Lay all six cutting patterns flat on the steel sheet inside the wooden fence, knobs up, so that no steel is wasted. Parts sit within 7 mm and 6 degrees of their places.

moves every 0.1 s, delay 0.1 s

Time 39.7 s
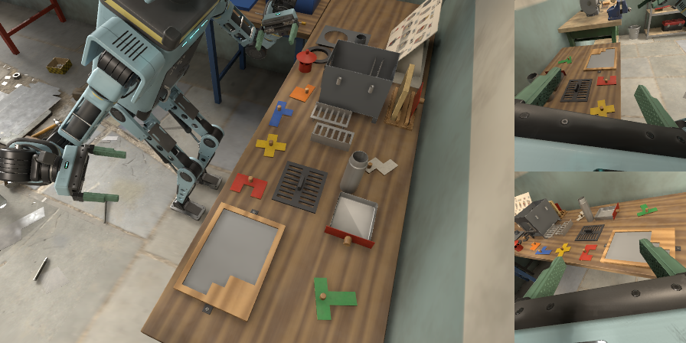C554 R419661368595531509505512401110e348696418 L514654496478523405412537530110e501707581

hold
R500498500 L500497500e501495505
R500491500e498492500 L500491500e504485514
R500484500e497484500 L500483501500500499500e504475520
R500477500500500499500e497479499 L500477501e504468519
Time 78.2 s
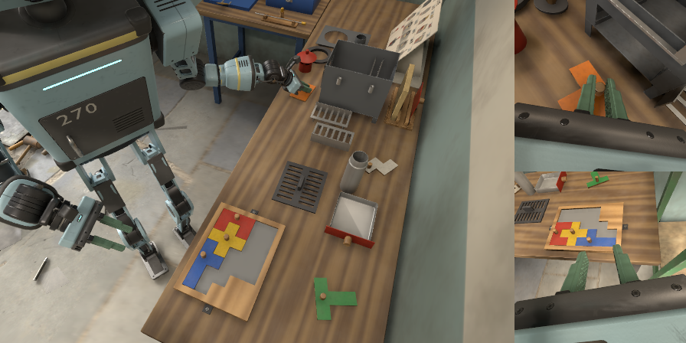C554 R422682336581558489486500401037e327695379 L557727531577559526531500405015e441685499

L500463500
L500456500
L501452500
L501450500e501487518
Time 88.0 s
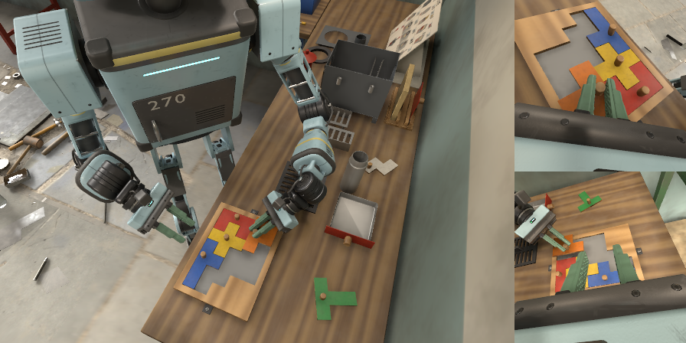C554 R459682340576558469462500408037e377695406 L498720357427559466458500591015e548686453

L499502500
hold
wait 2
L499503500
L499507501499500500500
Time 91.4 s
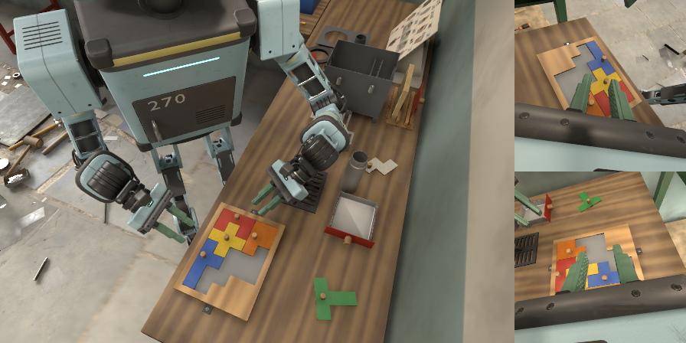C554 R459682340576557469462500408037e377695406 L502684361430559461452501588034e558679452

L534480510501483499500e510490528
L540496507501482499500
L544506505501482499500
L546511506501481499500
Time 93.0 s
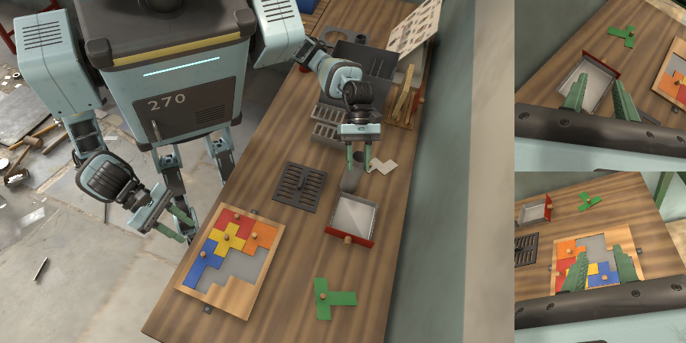C554 R459682340576558469462500408037e377695406 L575687393504565424400500495038e546667504

L534500532502481500500
L531499531501481500500
L530497530501481500500
L529496530502481501500
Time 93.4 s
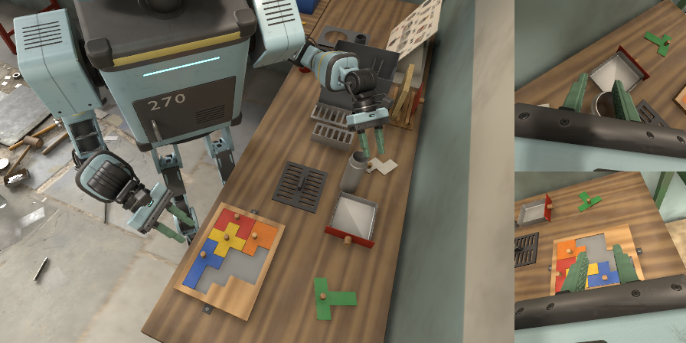C554 R459682340576558469462500408037e377695406 L590686406525566429406500467038e537668509

L527496530502481501500
L525497529501481500500
L522499528501481500500
L516506527501482500500
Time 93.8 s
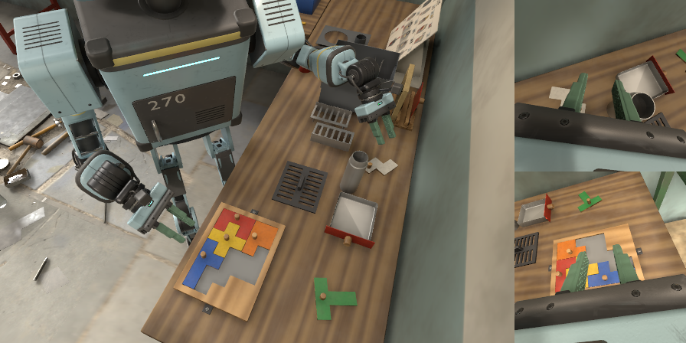C554 R459682340576558469462500408037e377695406 L601685420543568441419500441038e531670509

L508517525501483500500
L498528520501485501500
L487535513501488501500
L484540506501493500500
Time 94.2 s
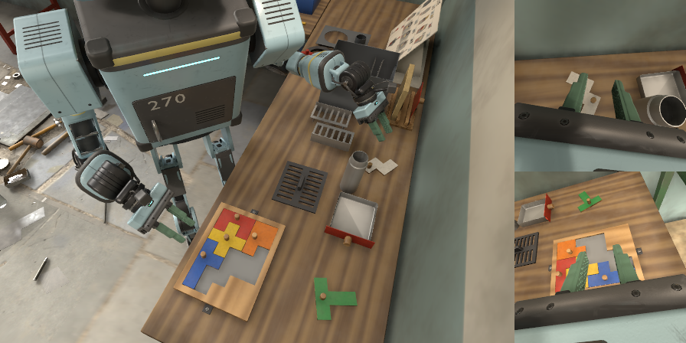C554 R459682340576558469462500408037e377695406 L603694429555569454436499423038e521675507

L489542502500497500500
L496540500500499500500
L500535499
L501526499
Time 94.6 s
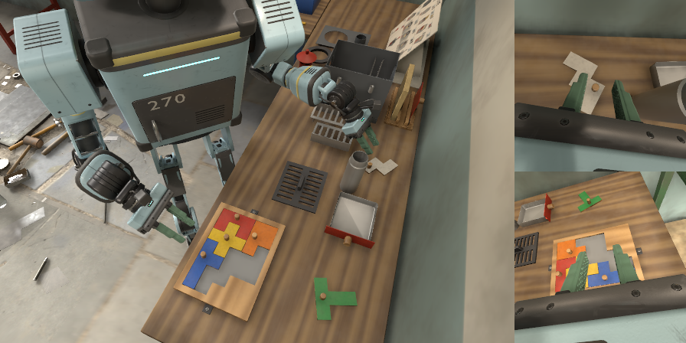C554 R459682340576558469462500408037e377695406 L599712430557570457440500420038e508679503

L500517500
L500510500
hold
hold
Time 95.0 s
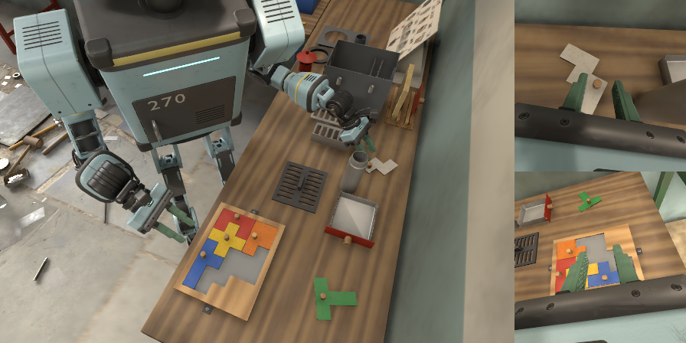C554 R459682340576558469462500408037e377695406 L600718430557570456440500420038e507681501

hold
L502505499
L504511497
L505515496
L505518495
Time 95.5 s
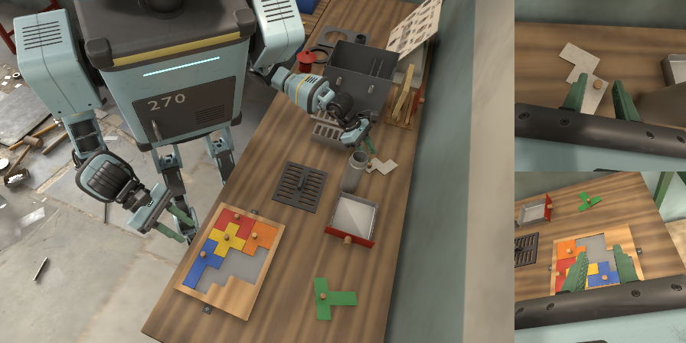C554 R459682340576558469462500408037e377695406 L601721429557570457440500420038e507682500

L505516495
L504513497
L503509498
L502507499
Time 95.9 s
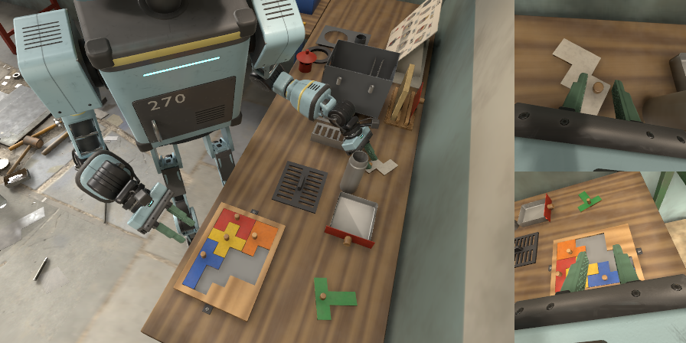C554 R459682340576558469462500408037e377695406 L603727427557569456440500420038e509684497

hold
hold
L500500500500499500462
hold
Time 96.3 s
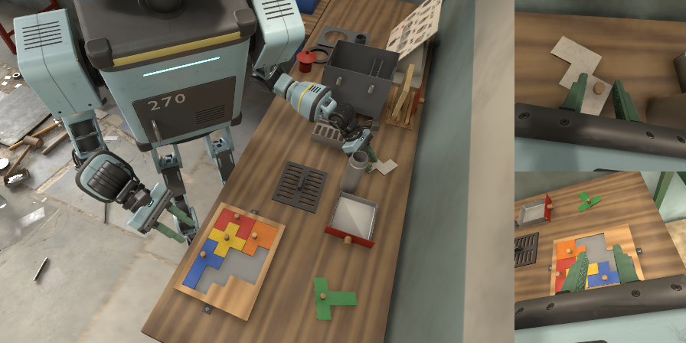C554 R459682340576558469462500408037e377695406 L603729427557570457440500420038e509684496

hold
hold
hold
hold
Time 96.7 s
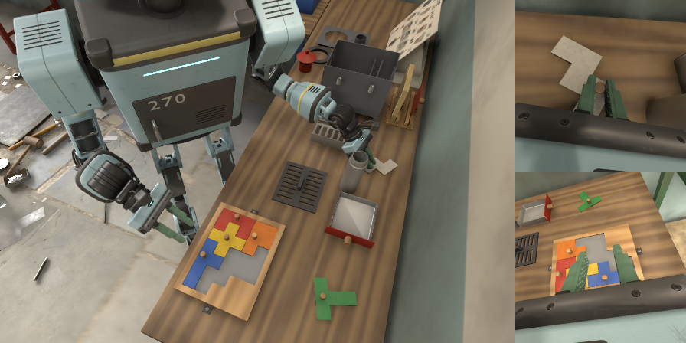C554 R459682340576558469462500408037e377695406 L603729427558570457440500420014e509684496

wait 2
L500491500e503497505
L500481500
L500469500
L500459499
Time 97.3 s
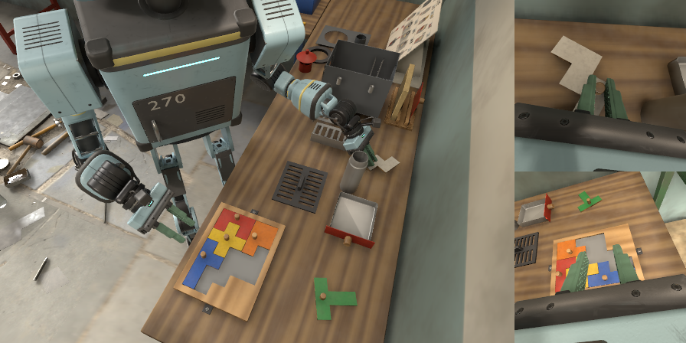C554 R459682340576558469462500408037e377695406 L603724427557570457440500420014e510683497

L501451499
L501447499
L504447498500501500500
L507448495500503500500
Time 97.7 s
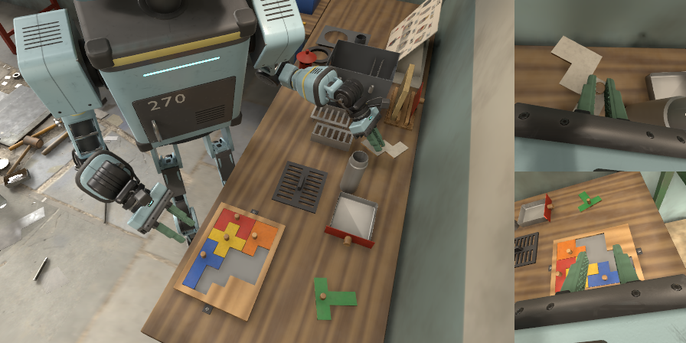C554 R459682340576558469462500408037e377695406 L603702427557570457440500420014e514681500

L511450488500507500500
L511454482500511500500
L502466476500515500500e540483504
L491480472500518500500
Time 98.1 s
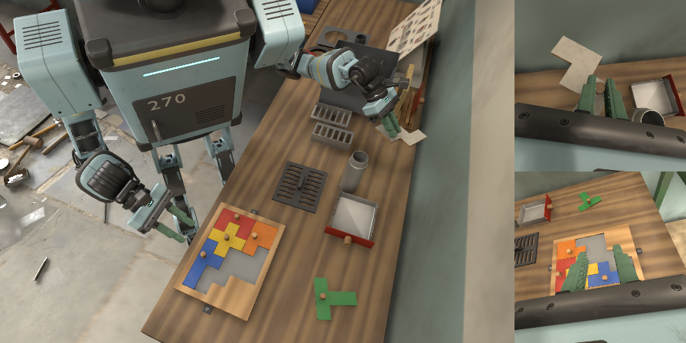C554 R459682340576558469462500408037e377695406 L607681421552570450430500428014e531676502

L482492471500519500500
L478499470499519500500
L475503469499519500500
L473503470500519500500
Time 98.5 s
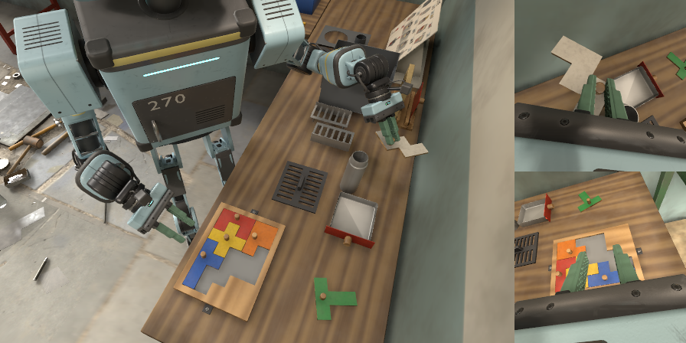C554 R459682340576558469462500408037e377695406 L599678408536569437413500451014e541671502

L471502470500519500500
L469502469500519501500
L468501468500519501500
L467501469500519500500
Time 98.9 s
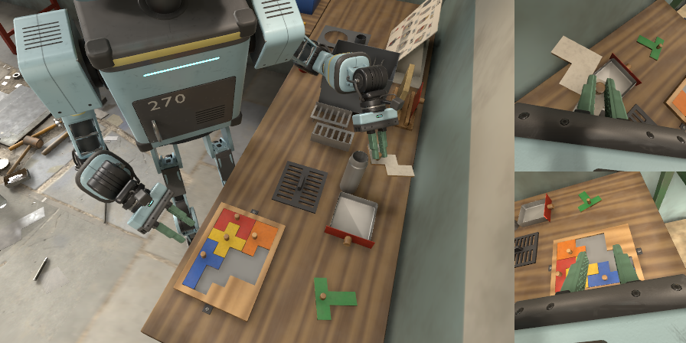C554 R459682340576558469462500408037e377695406 L586679395516570430403500478014e548669500

L465500470499518500500
L462499470499518500500
L460498471500519500500
L459497472500519501500
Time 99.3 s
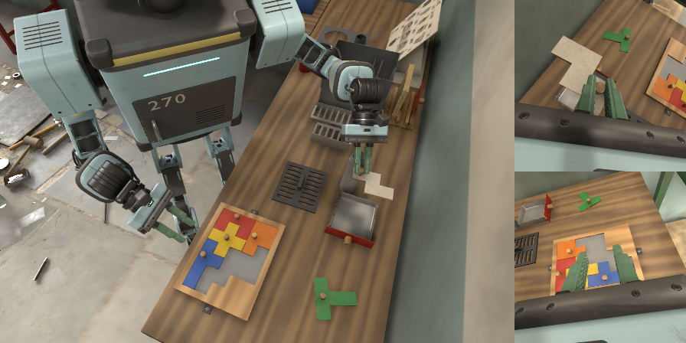C554 R459682340576558469462500408037e377695406 L570679381496570428400501506014e557668493

L458496474500519501500
L456495476500519500500
L455495479500519500500
L454494481500519501500e510504466
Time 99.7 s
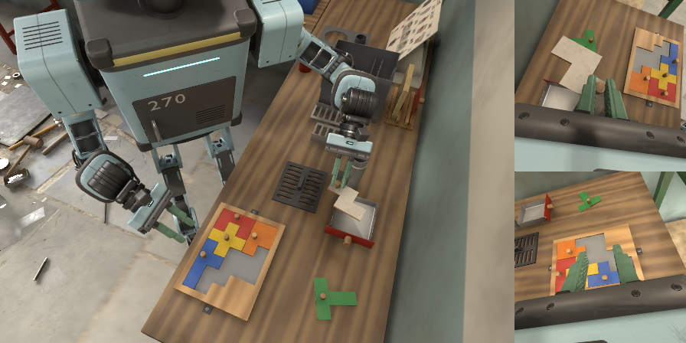C554 R459682340576558469462500408037e377695406 L551677370476570433406501534014e566665481

L453493484500519501500
L452493487500519501500
L453493490500518500500
L454493493499518500500
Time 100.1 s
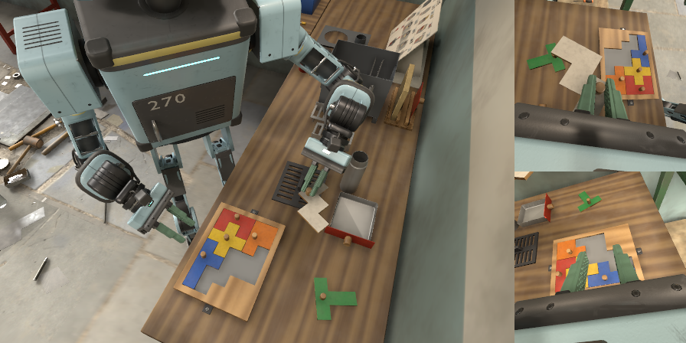C554 R459682340576558469462500408037e377695406 L530674364458570443420500559014e570667466

L456494493500519501500
L460495491500519501500
L464497486500519500500
L467499482500519500500
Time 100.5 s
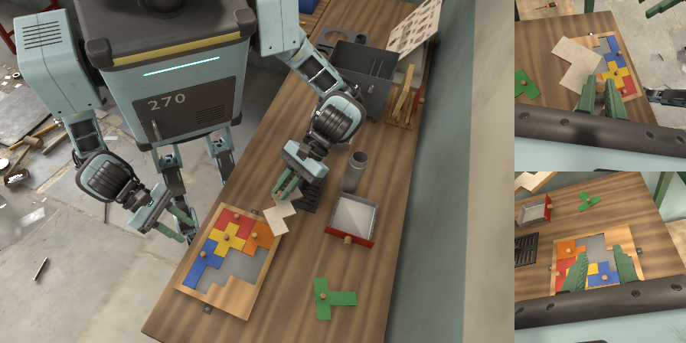C554 R459682340576558469462500408037e377695406 L512672360443570457440500580014e568671450

L469500480500519501500e484505454
L470500479500518501500
L470500479500518500500
L470501480500518500500
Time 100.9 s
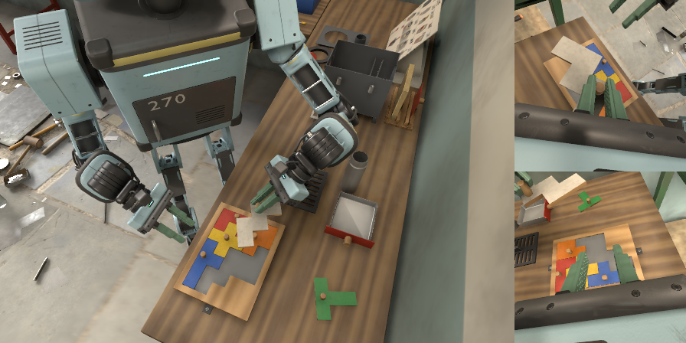C554 R459682340576558469462500408037e377695406 L498672351433570475465499594014e562672430

L471505481500518500500
L472511481499518500500
L474522482499516500500
L477533484500514500500
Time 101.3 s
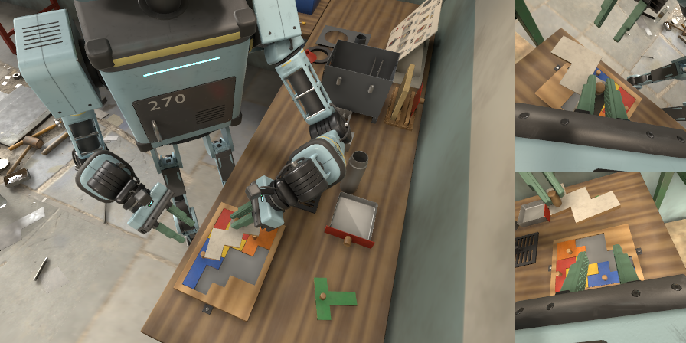C554 R459682340576558469462500408037e377695406 L485676343429570495492500600014e553670412

L482540488500511500500
L488544492500508500500
L493546495500505500500e484510500
L496545497499503500500e485511503
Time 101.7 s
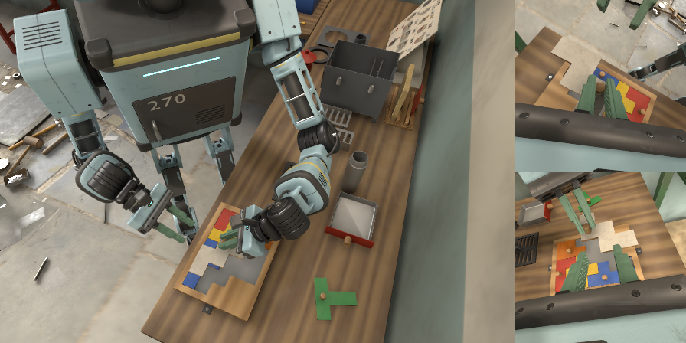C554 R459682340576558469462500408037e377695406 L478694338428570507508499600014e544671406

L498544499
L499542500
L500537500500500499500
L500530500
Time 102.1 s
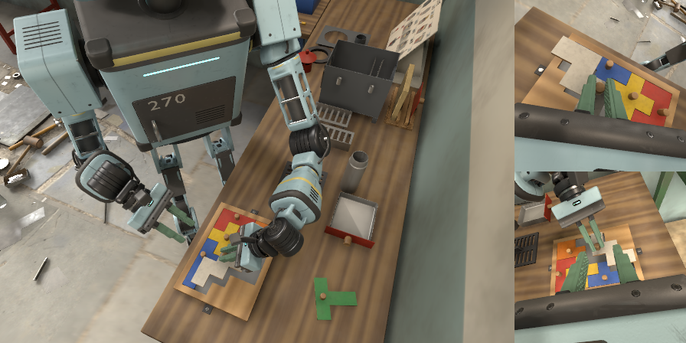C554 R459682340576558469462500408037e377695406 L477713337428569508510499599014e539675407

L500521500
L501513501
L501506500
hold
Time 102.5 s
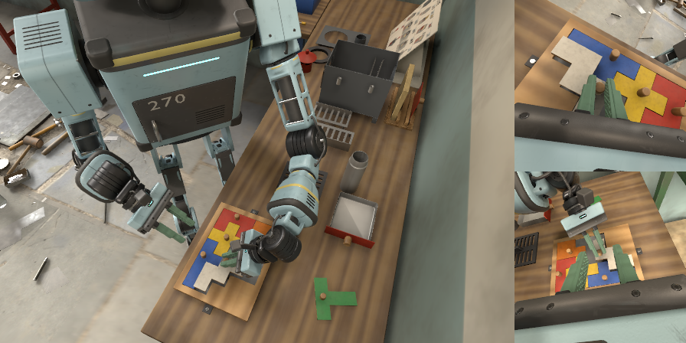C554 R459682340576558469462500408037e377695406 L477721337429570508510500599014e536677408

hold
L500500500
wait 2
L499502500
L499504499499500501500
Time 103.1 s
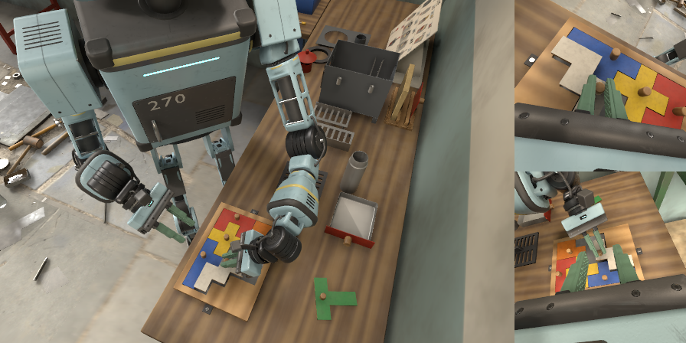C554 R459682340576558469462500408037e377695406 L477721337429570508510500599014e536677408

L499505499
L500504499
L500504500500499500500
L500504500
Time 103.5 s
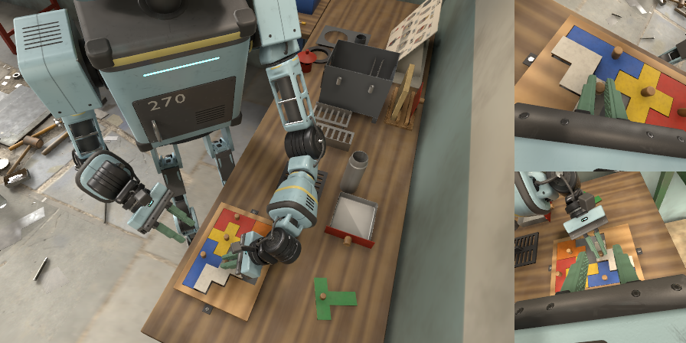C554 R459682340576558469462500408037e377695406 L477723337428569507510501599014e535677408

L500504500
L500503500
L500503500
L500503500
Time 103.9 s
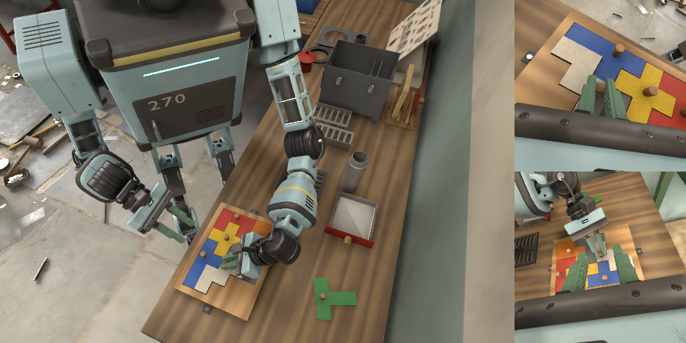C554 R459682340576558469462500408037e377695406 L477725337428569506509500600014e535678408

L500503500
hold
hold
hold
L500500500500500500512
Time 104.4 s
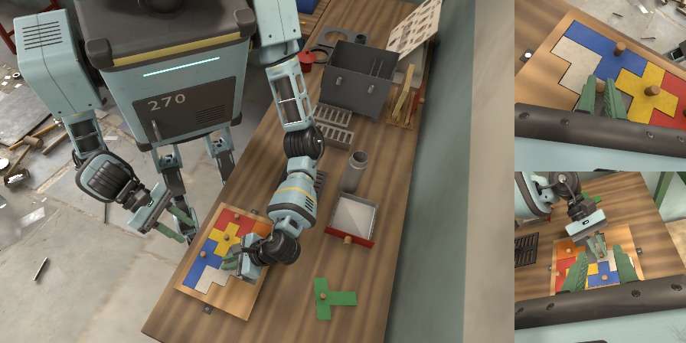C554 R459682340576558469462500408037e377695406 L477726337428569506509501600014e535678408

hold
hold
hold
L500496499
L501489499
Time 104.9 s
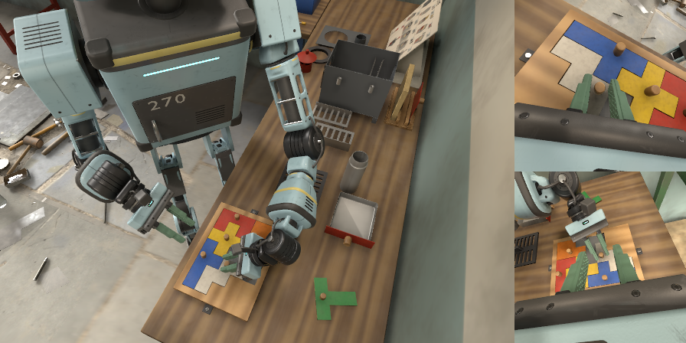C554 R459682340576558469462500408037e377695406 L477726337428569506509501600026e535678408

L504478499
L506468500
L508462499e511494499
L510460498e511493498
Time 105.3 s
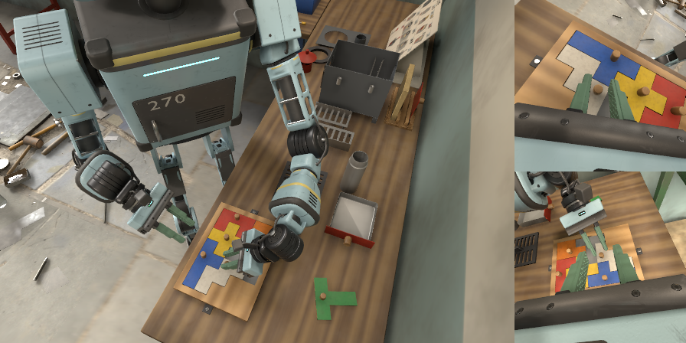C554 R459682340576558469462500408037e377695406 L478717336428570506509501600026e538676408

L512464498
L510470498
L508478499500500501512
L505485499
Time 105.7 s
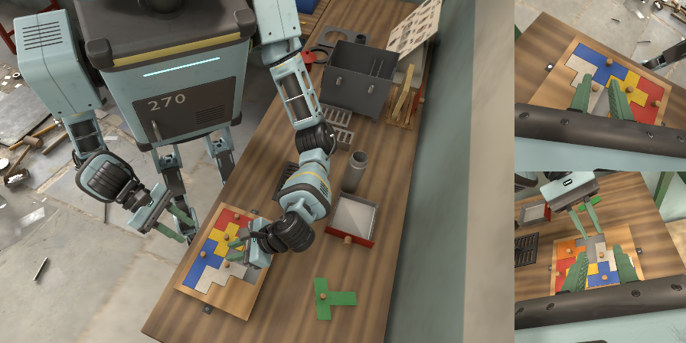C554 R459682340576558469462500408037e377695406 L483701336429570506510501600026e543673406

L502492500
L501496500
hold
hold
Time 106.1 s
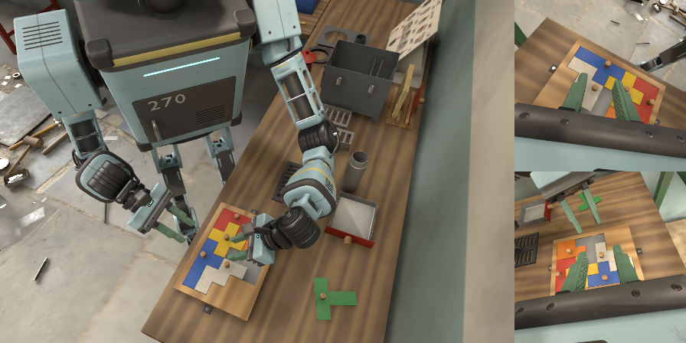C554 R459682340576558469462500408037e377695406 L484697336428569506509501600038e545671406

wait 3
L500501500
L501502499
L504503497500498502500e507496501
L508505494500495504500e516492503
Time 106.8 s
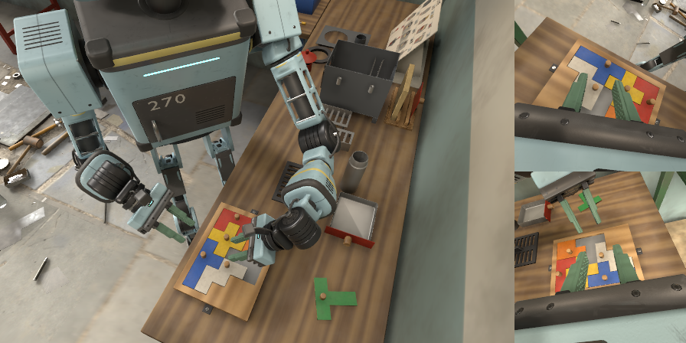C554 R459682340576558469462500408037e377695406 L484697335428569506509501600038e545671406

L514508491500491506500e521489505
L520510489501488507500e524487508
L529511485501484507500e527484510
L539514483501481506500e529483512
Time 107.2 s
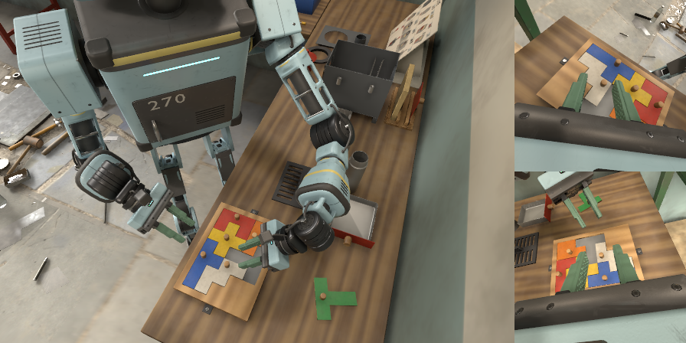C554 R459682340576557469462500408037e377695406 L491701331422562495494500600038e553667408

L550514481500477505500e530481514
L560515480500474504500e529480516
L568515482500473502500e526481517
L571514485500473500500e523482517
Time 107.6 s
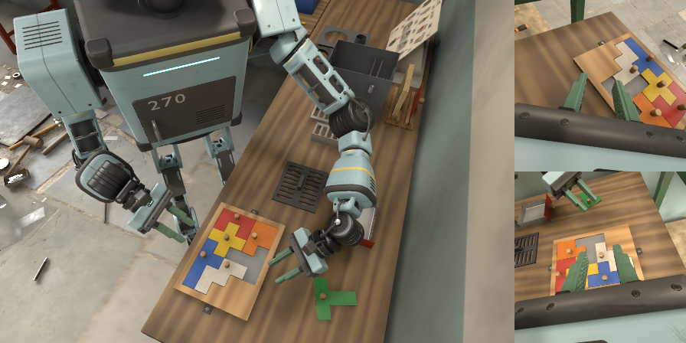C554 R459682340576558469462500408037e377695406 L515707322424556467459498591038e566659414

L569511489499475499500e520483516
L562509494499479498500e516486514
L549507497500484498500e511490511
L531503499500490498500e507494507
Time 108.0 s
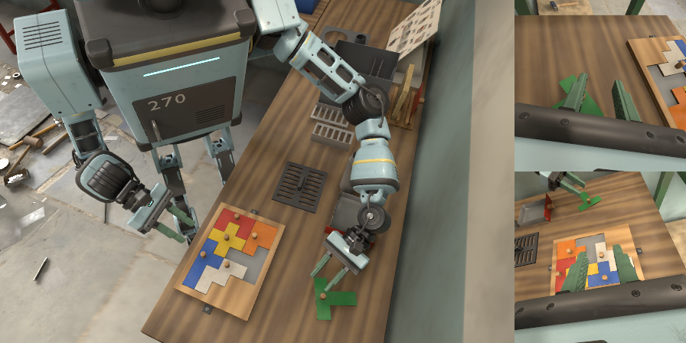C554 R459682340576558469462500408037e377695406 L543712318441557443430499572038e574652420

L513502500500495499500e503497503
L503501500
hold
hold
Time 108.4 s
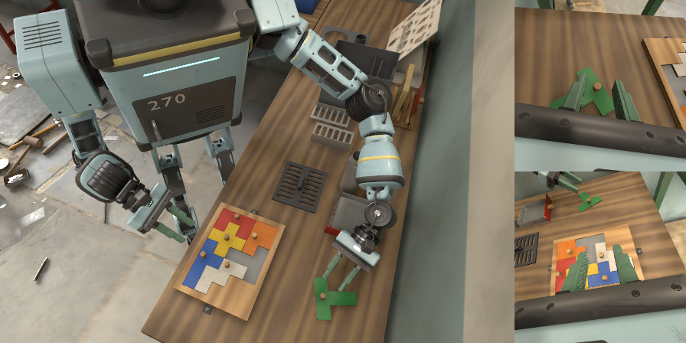C554 R459682340576558469462500408037e377695406 L549713318445557439425500567038e576650422

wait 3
L499500500
hold
L499500500
hold
hold
L498507498
L496515495
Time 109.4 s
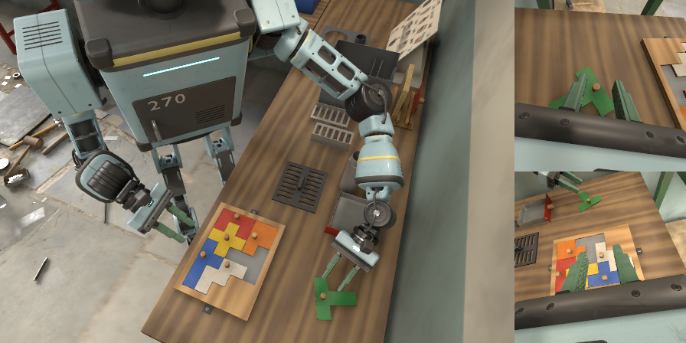C554 R459682340576558469462500408037e377695406 L548713318445557439426500567038e576650422

L493522494
L492525492500500499500
L493524493
L494519494
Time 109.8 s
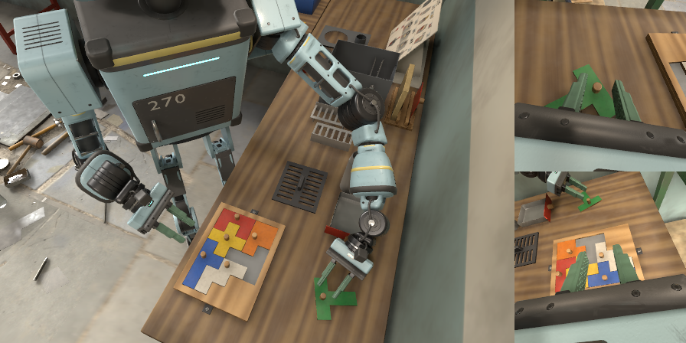C554 R459682340576558469462500408037e377695406 L546721315445558439426500567038e571655418

L496514495
L497509496
L499504498
hold
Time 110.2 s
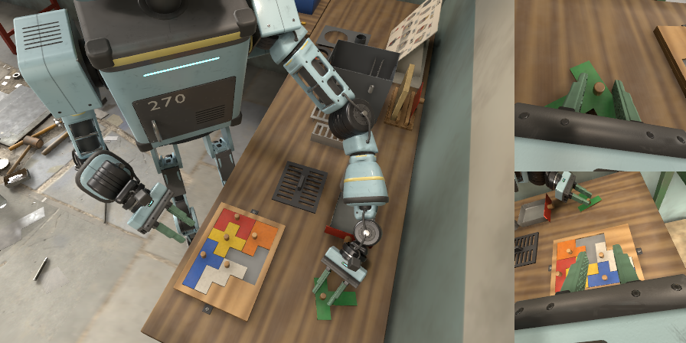C554 R459682340576558469462500408037e377695406 L544728313446558439426500567038e565659414

hold
L500500500500500500462
hold
hold
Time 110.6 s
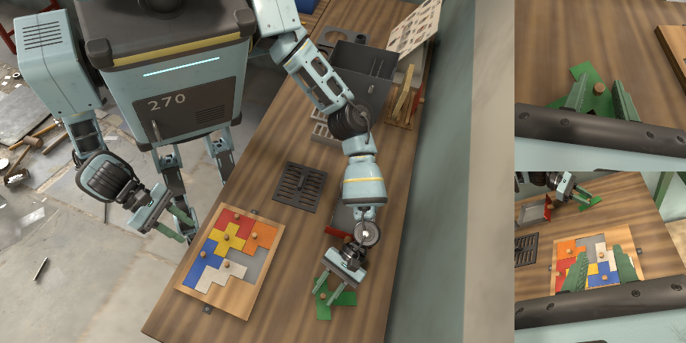C554 R459682340576558469462500408037e377695406 L544728313446558439426500567030e565660414

hold
hold
hold
L500493500
L500485500
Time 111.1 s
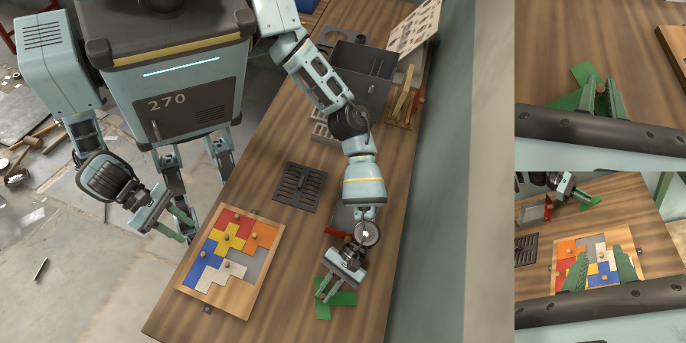C554 R459682340576558469462500408037e377695406 L544728313446558439426500567015e565660414

L501477500
L501472500
L500472500
L500477500
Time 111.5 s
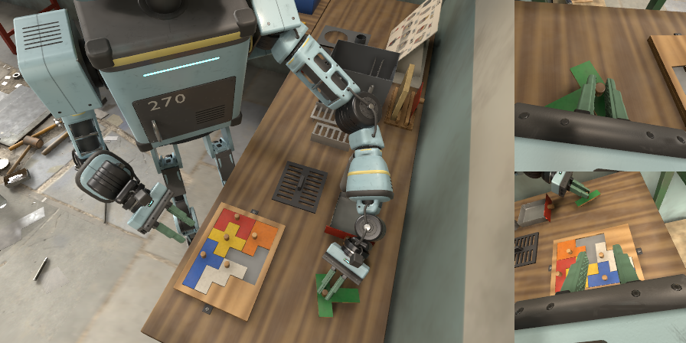C554 R459682340576558469462500408037e377695406 L544719313446558439425500567015e570654416

L500484500
L500490499
L499495500
hold
